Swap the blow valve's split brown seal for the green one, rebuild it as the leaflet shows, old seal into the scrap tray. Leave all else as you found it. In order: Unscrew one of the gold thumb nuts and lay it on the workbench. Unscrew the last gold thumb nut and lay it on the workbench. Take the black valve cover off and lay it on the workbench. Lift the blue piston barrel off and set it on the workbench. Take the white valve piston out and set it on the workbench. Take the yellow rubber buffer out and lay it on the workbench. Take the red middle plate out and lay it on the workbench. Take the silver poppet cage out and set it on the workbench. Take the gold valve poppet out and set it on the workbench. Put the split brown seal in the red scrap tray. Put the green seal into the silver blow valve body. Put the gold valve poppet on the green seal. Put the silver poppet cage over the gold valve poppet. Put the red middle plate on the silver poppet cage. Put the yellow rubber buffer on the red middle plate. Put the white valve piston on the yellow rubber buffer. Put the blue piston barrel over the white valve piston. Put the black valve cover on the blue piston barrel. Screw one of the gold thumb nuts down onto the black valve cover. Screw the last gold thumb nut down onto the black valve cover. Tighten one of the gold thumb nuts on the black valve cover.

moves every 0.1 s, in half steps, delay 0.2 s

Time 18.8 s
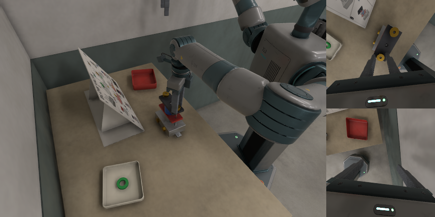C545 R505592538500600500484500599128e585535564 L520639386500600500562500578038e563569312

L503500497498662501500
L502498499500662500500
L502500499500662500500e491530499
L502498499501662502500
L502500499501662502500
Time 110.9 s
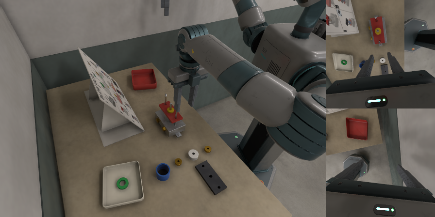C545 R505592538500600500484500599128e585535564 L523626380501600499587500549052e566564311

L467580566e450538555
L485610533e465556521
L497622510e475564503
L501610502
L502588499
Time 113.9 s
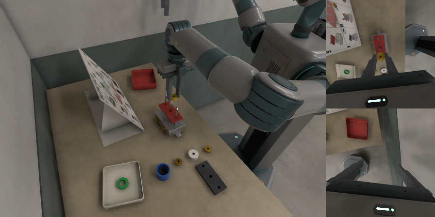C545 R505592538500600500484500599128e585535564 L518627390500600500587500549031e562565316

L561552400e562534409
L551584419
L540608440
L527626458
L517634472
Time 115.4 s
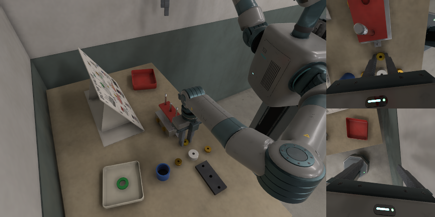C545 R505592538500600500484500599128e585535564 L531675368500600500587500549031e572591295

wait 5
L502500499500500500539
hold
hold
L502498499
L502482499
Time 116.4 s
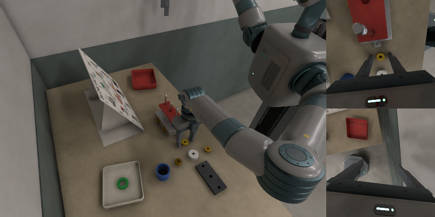C545 R505592538500600500484500599128e585535564 L531675368500600500587500549070e572592295

L502454499
L502418499
L502386499
L503366501e512428504
L501354502e514420508
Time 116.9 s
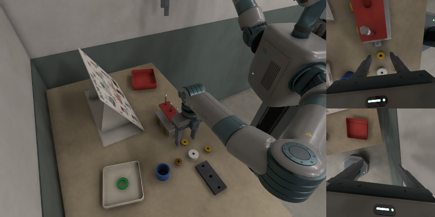C545 R505592537500600500484500599128e585535564 L531668368500600500587500549070e573587295

L498350507500500500500e510418515
L493350515e503422525
L480374539e480434544
L461416572e450450572
L442458603e425470596
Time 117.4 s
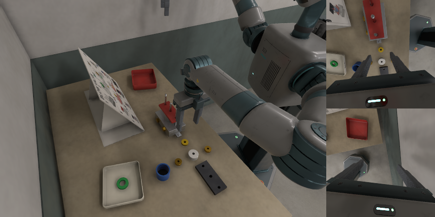C545 R505592538500600500484500599128e585535564 L530640370500600500587500549070e574572298

L429484620e413482616
L432514617e418498612
L444548597
L463584567
L480606537
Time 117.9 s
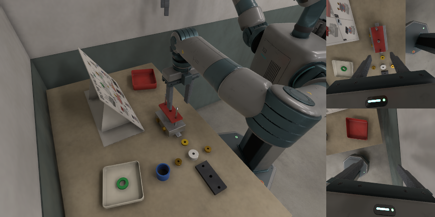C545 R504592538500600500484500599128e585535564 L518633389501600499587500549070e560568318

L490608514
L499590503
L503562501
L503534501
hold
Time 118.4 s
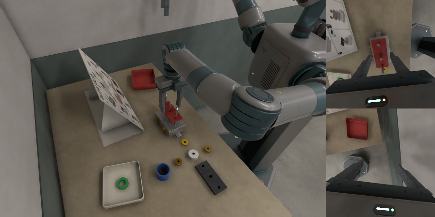C545 R504592537500600500484500599128e585535564 L514650396500600499587500549070e554577321

hold
L503500497
hold
hold
hold
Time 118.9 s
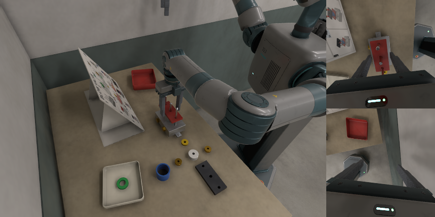C545 R505592538500600500484500599128e585535564 L514655396500600500587500549070e554580321

hold
hold
hold
L503498497500500500478
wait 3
L504482499
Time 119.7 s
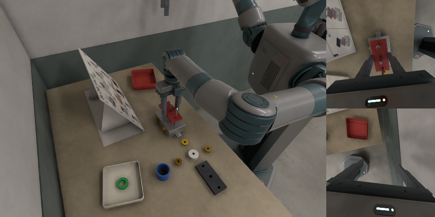C545 R505592538500600500484500599128e585535564 L514655396500600500587500549056e554580321

L504456499e504474505
L502420499500500500490e510454505
L502390499e514438508
L502368499e517432511
L502358499e519428512
L496364484
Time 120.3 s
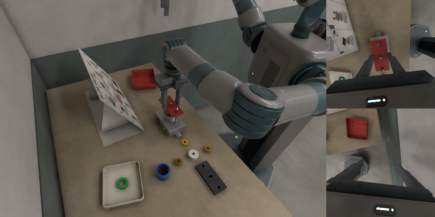C545 R505592538500600500484500599128e585535564 L514643396500600500587500549056e555574321

L483380459
L467412429
L453448402
L444482384e521514458
L440510377e519526454
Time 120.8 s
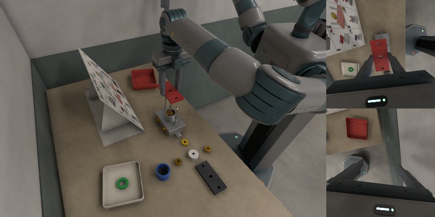C545 R505592538500600500484500599128e585535564 L510620388500600500587500548056e561563320

L440536379e516536456
L446560388e509546460
L453584402e504556464
L461604418e501566468
L470620436e498570473
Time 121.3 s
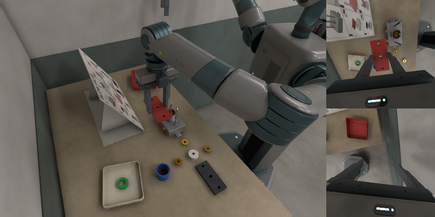C545 R505592538500600500484500599128e585535564 L498627366501600500587499549056e563569311

L478630453e496572478
L486636467e494574483
L492638479e493572488
L498634488
L502628493501500502500
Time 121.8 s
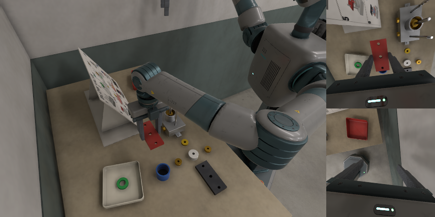C545 R505592538500600500484500599128e585535564 L493652356500600500587500549056e563583307

L503608497
L504586499
L502556499
hold
hold
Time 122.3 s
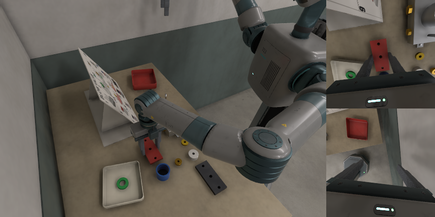C545 R505592537500600500484500599128e585535564 L493673355500600500587500549056e562594306

L502502499
hold
hold
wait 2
L502498499500500500514
L502496499500500500512
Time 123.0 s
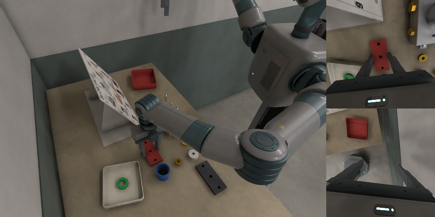C545 R505592538500600500484500599128e585535564 L493675356500600500587500549056e562595306

hold
hold
L504482499
L504454499e501476502
L504416499e501456504
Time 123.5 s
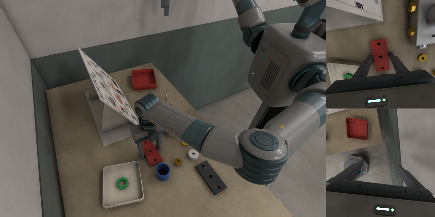C545 R505592538500600500484500599128e585535564 L493675356500600500587500549068e562595306

L503382501e506438504
L507360506e505430509
L509350514e505428513
L516350526e503424520
L525352540e501424525
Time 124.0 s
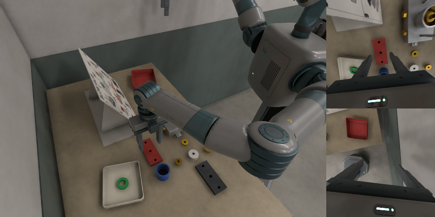C545 R505592538500600500484500599128e585535564 L494656356500600500587500549068e563584306

L537366561e498428530
L548382583e495432538
L557408602
L565434617
L571460627
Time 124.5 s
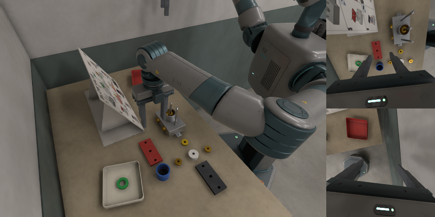C545 R505592538500600500484500599128e585535564 L499630367500600500587500549068e563569312

L574482630
L567518618e472490551
L550562590e471516536
L534606556e472546517
L519634527e474566503
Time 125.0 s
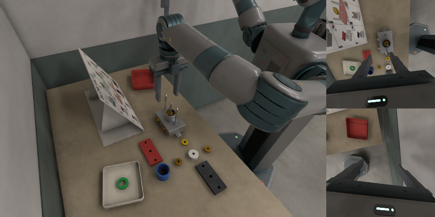C545 R505592538500600500484500599128e585535564 L512625391499600499587501549068e559565321

L510644509e477576496
L504642500
L504624499
L504596499
L504564499
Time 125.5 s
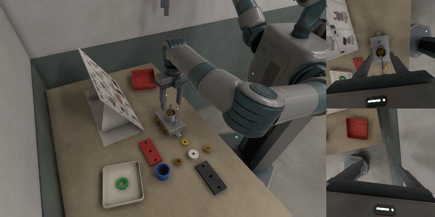C545 R504592537500600500484500599128e585535564 L514651396500600499587500549068e554578321

L504536499
hold
L502504499
hold
hold
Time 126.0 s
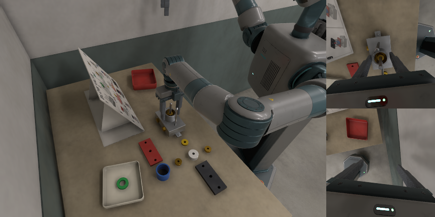C545 R505592538500600500484500599128e585535564 L514661396500600500587500549068e553583321

L502498499500500500480
hold
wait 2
L503494497501500502493
L503468497501500502504
L501436497
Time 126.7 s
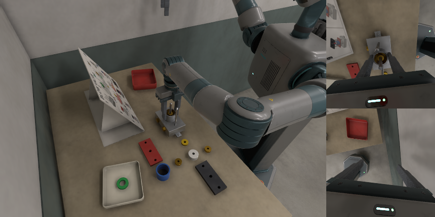C545 R505592538500600500484500599128e585535564 L514662396500600500587500549053e553583321

L502396499e512440504
L502368499
L504352499
L508348497
L524360489e528428500
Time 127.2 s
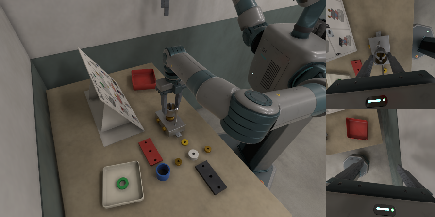C545 R505592538500600500484500599128e585535564 L514646396499600500587501549053e556573321

L549378476e538436482
L580414456e552452451
L607452439e563472428
L624494431
L627524429
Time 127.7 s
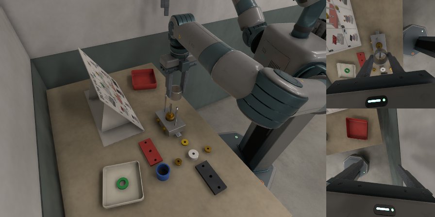C545 R504592538500600500484500599128e585535564 L522623392499600500587501549053e564561315

L617558435
L602586443
L583614454e529564440
L564630466e516568456
L545640477
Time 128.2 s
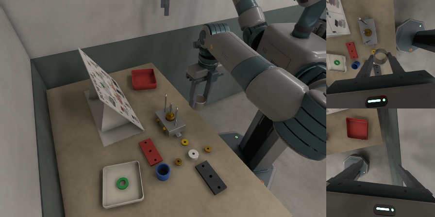C545 R505592538500600500484500599128e585535564 L544631380499600500587501549053e575567299

L529644485
L516640492
L509630497
L506606498
L504578500500500500500
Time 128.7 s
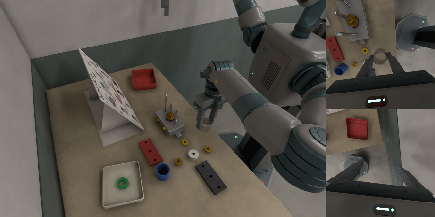C545 R505592538500600500484500599128e585535564 L550658376500600500587500549053e574583295

L504546500
hold
hold
hold
hold
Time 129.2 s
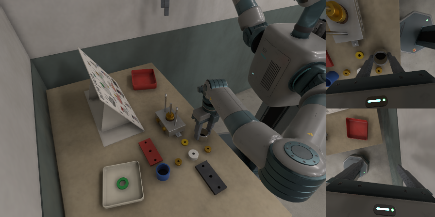C545 R505592538500600500484500599128e585535564 L551671376500600500587500549053e572590295

L501500497500500500514
L501498497500500500509
Le500496500
hold
L502494499
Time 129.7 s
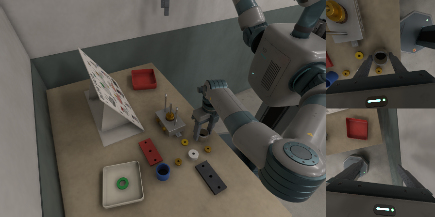C545 R505592538500600500484500599128e585535564 L551671376500600500587500549062e572590295

L502470499
L502440499
L500402500
L499376503e518424502
L493360505e518414508
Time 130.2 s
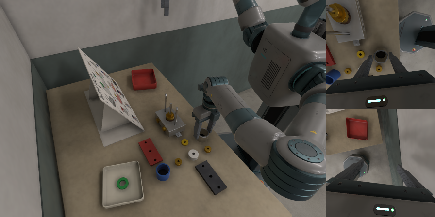C545 R504592538500600500484500599128e585535564 L551664376500600500587500549062e573585295

L485356510
L471358519
L455364527
L434380540
L416400548
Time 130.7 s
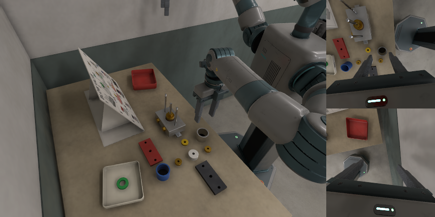C545 R505592538500600500484500599128e585535564 L546637378500600500587500549062e575569298

L396428558e445462582
L385456564e436478592
L378484569e431494596
L384512567e430514592
L412558550e441534567
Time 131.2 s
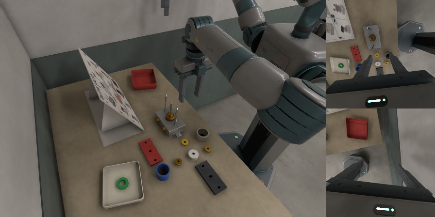C545 R505592538500600500484500599128e585535564 L526624389501600500587499549062e565562314

L445600529
L474630512
L492642501
L499642498e480576492
L502630499
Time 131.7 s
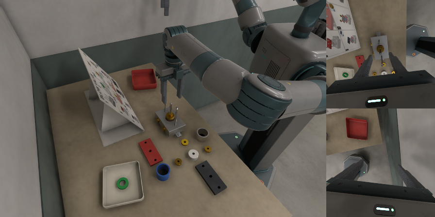C545 R505592538500600500484500599128e585535564 L514641396501600499587500549062e556572322

L504606499
L504578499
L504546499
hold
hold
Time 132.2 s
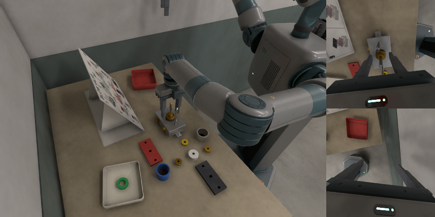C545 R505592538500600500484500599128e585535564 L514661396500600500587500549062e553582321

hold
hold
L502500499500500500471
hold
hold
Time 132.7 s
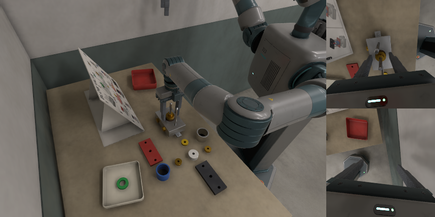C545 R505592538500600500484500599128e585535564 L514662396500600500587500549048e553583321

hold
L501494497
L501470497500500500493
L501440497500500500504
L504404499
L504376499e516434503
L504360499e519424506
